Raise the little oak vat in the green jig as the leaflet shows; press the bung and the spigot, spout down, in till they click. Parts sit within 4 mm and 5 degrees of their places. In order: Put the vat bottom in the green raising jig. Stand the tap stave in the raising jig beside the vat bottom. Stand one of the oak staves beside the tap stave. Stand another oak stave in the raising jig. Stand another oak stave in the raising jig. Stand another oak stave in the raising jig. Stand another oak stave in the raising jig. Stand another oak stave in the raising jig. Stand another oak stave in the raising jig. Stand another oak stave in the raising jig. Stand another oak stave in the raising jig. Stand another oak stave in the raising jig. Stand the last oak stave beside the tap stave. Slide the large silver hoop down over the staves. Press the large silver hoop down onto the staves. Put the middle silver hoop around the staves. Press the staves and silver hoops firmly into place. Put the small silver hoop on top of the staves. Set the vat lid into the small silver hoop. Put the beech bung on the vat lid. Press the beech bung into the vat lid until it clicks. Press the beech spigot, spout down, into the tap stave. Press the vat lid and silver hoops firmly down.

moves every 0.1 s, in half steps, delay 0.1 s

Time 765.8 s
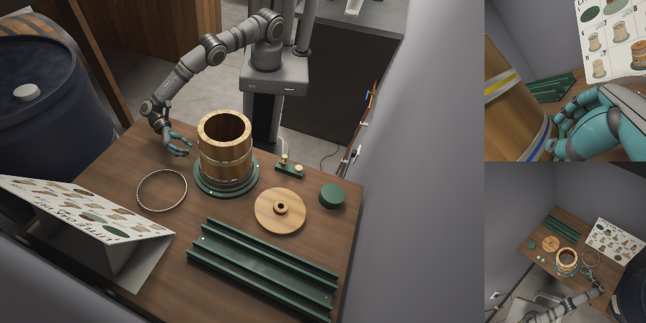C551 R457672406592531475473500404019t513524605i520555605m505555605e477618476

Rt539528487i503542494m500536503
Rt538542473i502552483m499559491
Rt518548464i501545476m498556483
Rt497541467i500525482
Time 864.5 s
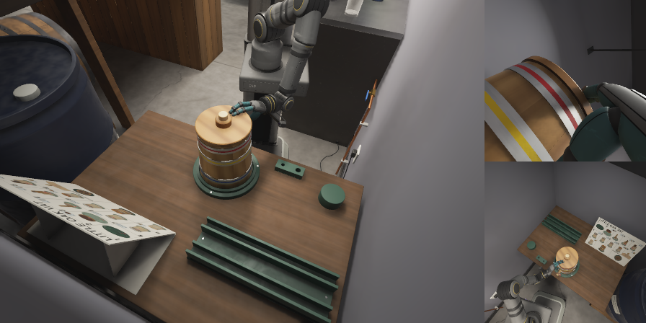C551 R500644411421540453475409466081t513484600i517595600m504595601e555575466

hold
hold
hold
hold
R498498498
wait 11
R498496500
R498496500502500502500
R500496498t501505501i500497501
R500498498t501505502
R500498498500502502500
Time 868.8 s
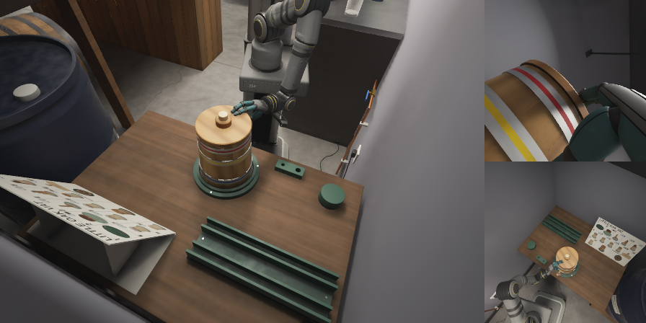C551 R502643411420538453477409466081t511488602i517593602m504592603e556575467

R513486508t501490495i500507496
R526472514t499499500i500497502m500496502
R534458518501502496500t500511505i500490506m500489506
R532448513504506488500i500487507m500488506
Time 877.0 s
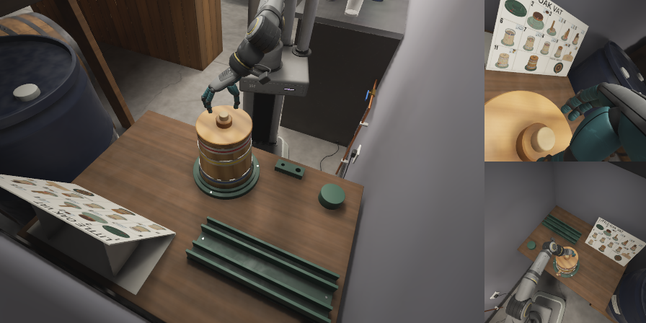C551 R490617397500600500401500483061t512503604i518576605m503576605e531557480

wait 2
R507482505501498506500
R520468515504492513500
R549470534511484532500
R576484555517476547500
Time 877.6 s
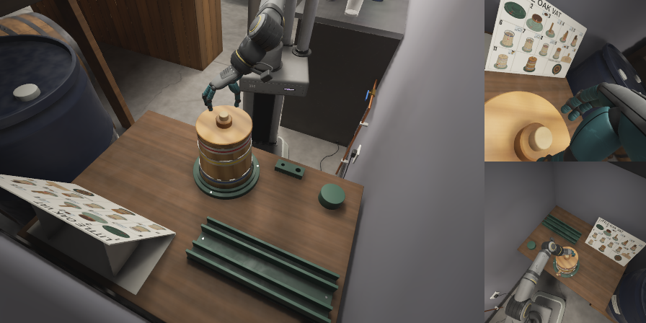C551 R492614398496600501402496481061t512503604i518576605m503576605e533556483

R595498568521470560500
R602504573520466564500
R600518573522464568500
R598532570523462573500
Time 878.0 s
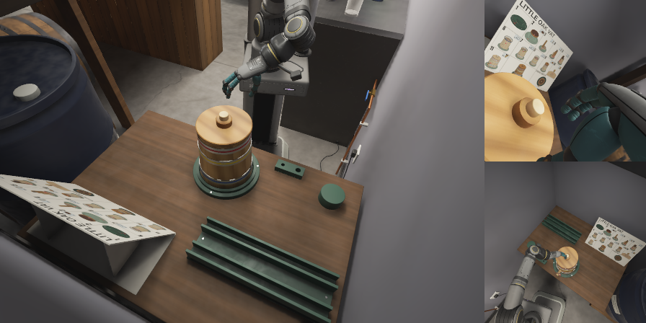C551 R506613409463592508413468463061t512503604i518575605m503576605e538552492

R585554564526460579500
R574574554527456583500
R560596546529456584500e583546446
R548606540528456581500
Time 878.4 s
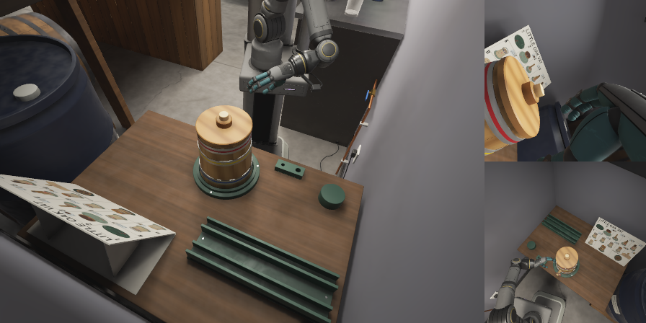C551 R518620419429570507440445442061t512503604i518575605m503576605e544553491

R535598532523462571500
R526580526519470558500
R514550516513482534500
R507526509
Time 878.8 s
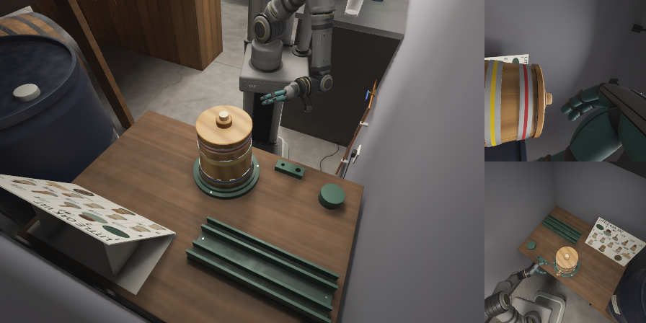C551 R524635424406533496482437425061t512503604i518575605m503576605e559564481

R500508502
hold
R498500498500500500500
hold
R498500500
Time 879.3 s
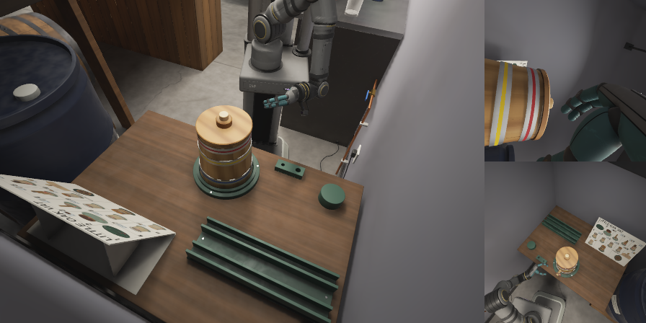C551 R525638425404526493489438422061t512503604i518575605m503576605e562568479

Ri500501500
Rt500497500i500504500m500502500
Rt500492500i501507500m501507500
Rt500489499i501512499m502511500
Rt500490499i501508500m502512500
Ri501506499
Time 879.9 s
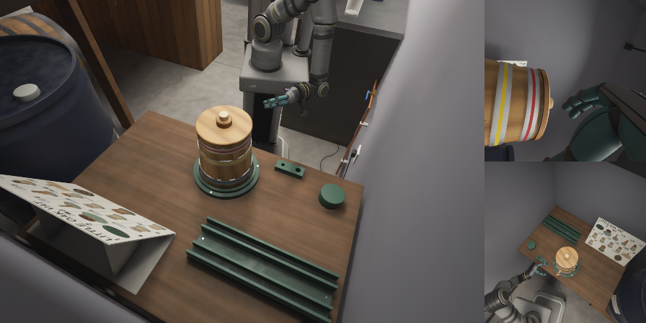C551 R525638425404526493489438422078t512494604i519586605m505584605e562568479

hold
hold
hold
R496478499491498482500t500508502i500497501m500497500
R496456501482496463500t500513501i500492501m500492500
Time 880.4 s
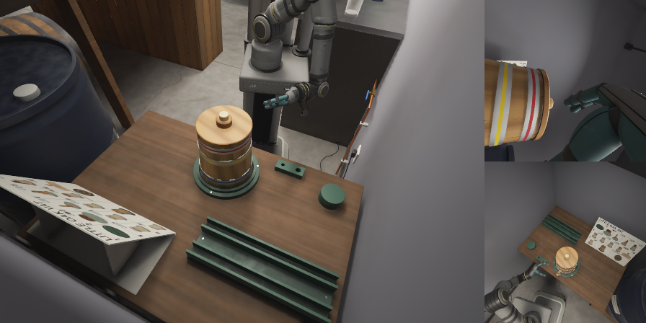C551 R525638425404526493489438422081t512490603i520589604m505590605e561567480

R494428501469494440500t500516501i500488501m500488500
R491412503461494427500t500512500i500489500m500488500
R484406497458494422500t500511500i500490500m500488500
R473406490461494427500t500513500i500489500m500488500
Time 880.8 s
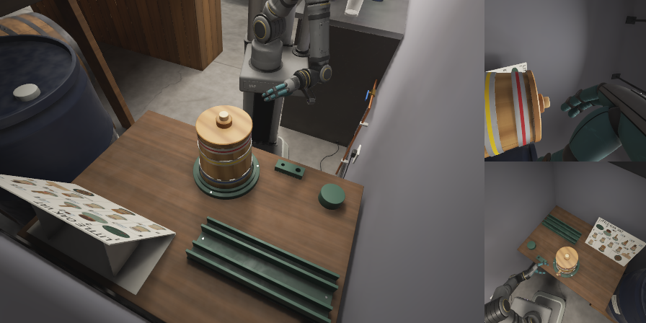C551 R525629425415550485473433431061t512505605i520577606m505578605e551556490

R458412473469494440500t500513500i500489500m500488500
R444418459477496456500t500511500i500489500m500488500
R433424449481498467500t500508500i500488500m500488500
R430428446484498471500t500503500i500494500m500495500
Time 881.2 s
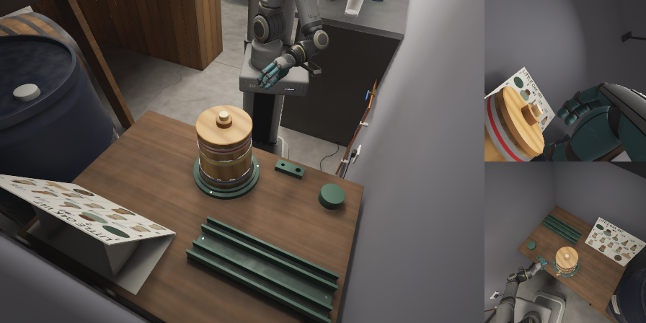C551 R520615421439573470450435443033t512519605i520564606m505564605e534548507

R433434451486498475500t500503500i500494500m500494500
R442442458487498478500t501504499i500497499m500498499
R460462471t500501500i500497500m500497500
R478480484495498493500t501504499i500496499m500497499
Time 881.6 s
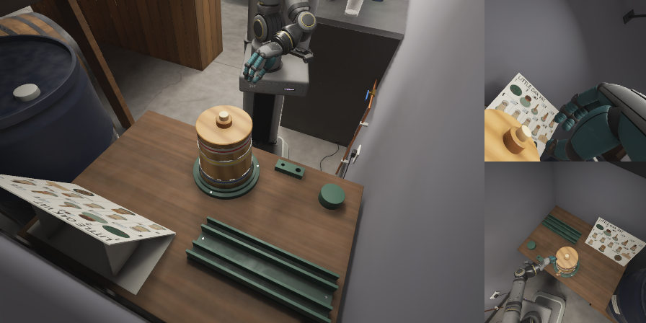C551 R510604413451579464440439448020t512524605i520556606m505556605e528548513

Rt501509497i499494498m500495498
R498498498t500499500i500501500m501500500
Ri500503501m500502501
hold
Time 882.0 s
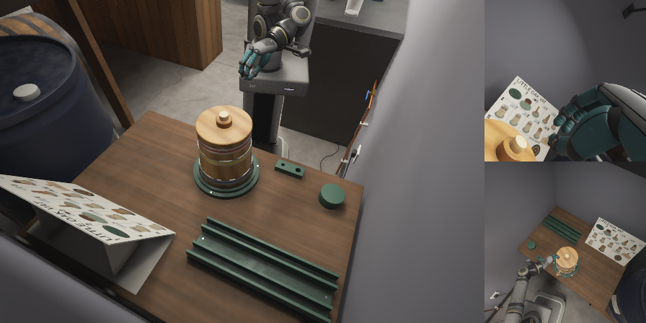C551 R507602411454580461439440448013t513528603i519552605m506553604e527548514

hold
hold
R500502498
hold
hold
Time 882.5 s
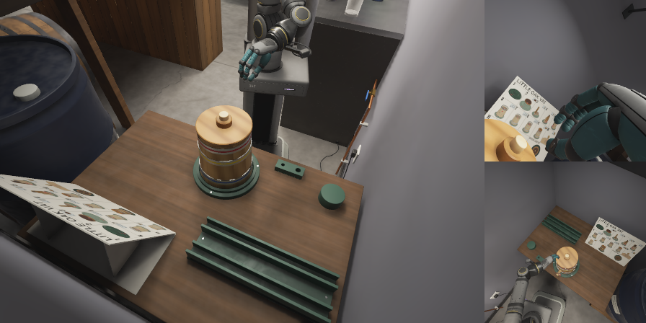C551 R508602411454580461439440449019t513524604i520555606m505555605e527548514

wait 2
R496498497
R494494497498500502500
R489486492493502505500
R486474488486502510500
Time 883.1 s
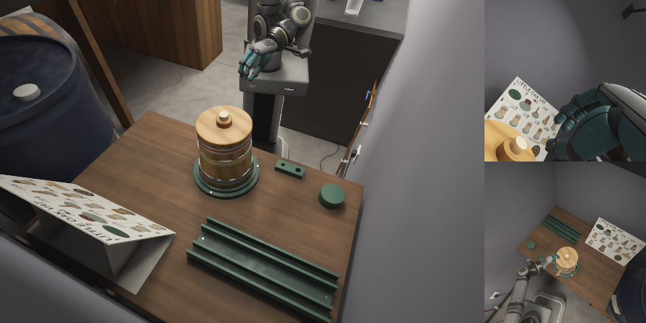C551 R507602411453579461439439449019t513524604i520555606m505555605e528548514

R481462481477500515500
R480448474470498522500
R478436470464496525500
R483424465457492530500
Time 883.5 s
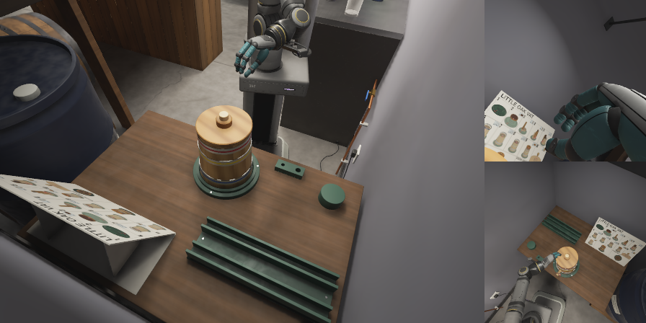C551 R504595407447569451445428458019t512524604i520555606m505555605e528548513

R490414462451486531500
R502408460446478534500
R517404458444470534500
R535404457442458535500
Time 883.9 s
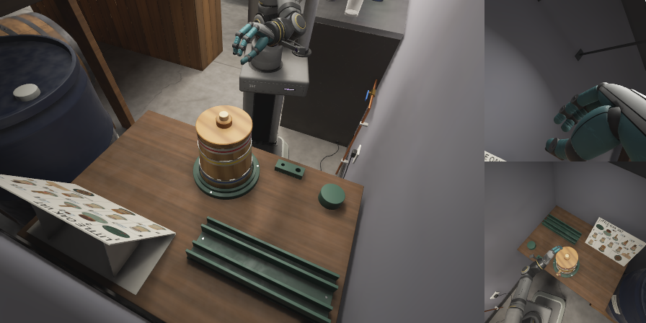C551 R503579400442542431462410477019t512524604i520555606m505555605e529548511

R553410460442446535500
R570424465448436534500
R578444470458428534500
R571468477472426538500
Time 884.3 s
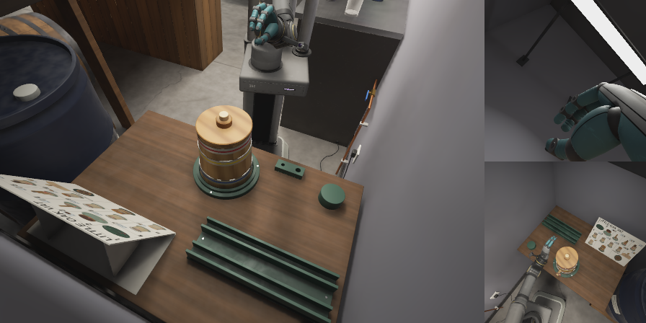C551 R513564393461507408485401499019t513524604i520555606m505555605e531548506

R551496484487430543500e491504470
R526524490504438549500
R500550498516446551500
R483570505527452549500
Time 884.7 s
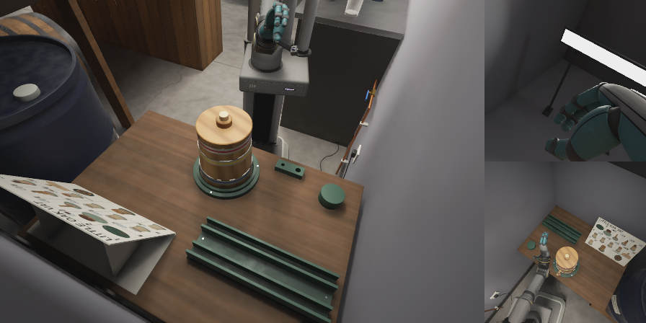C551 R522562390498496400509400504019t513524604i520555606m505555605e530549501

R468582513535454544500e472506483
R450584520543458535500e468506487
R429580529550462526500e465506488
R411574536556468517500e465506490
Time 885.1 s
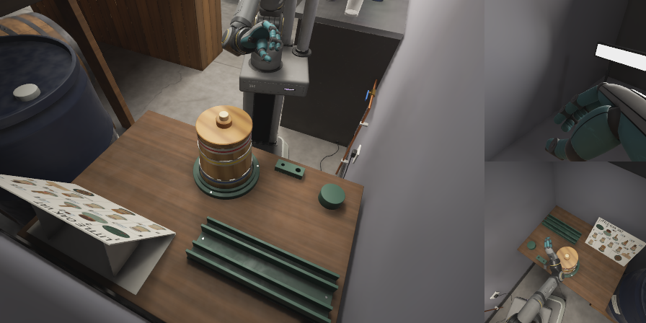C551 R518576393523518404533406491019t513524604i520555606m505555605e526550498

R398570544563476512500e464506494
R391568551566484506500e466506497
R390566557564492504500e468506499
R395562562562498502500e469506501
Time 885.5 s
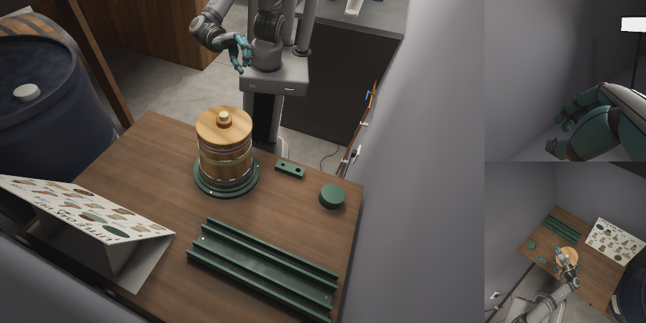C551 R499590402533554423542418461019t513524604i520555606m505555605e519551497

R405554562557504501500e473504504
R416546557551508500500e479504505
R431536552540508500500e483502505
R447528540530508501500
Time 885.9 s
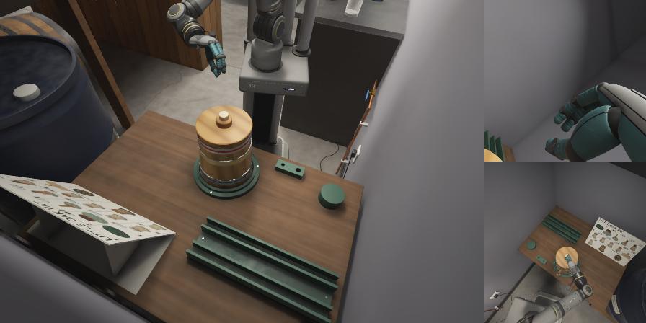C551 R486599411531573439541432439019t513524604i520555606m505555605e515552497

R463518529520506501500
R479510515
R491504505506500501500
hold
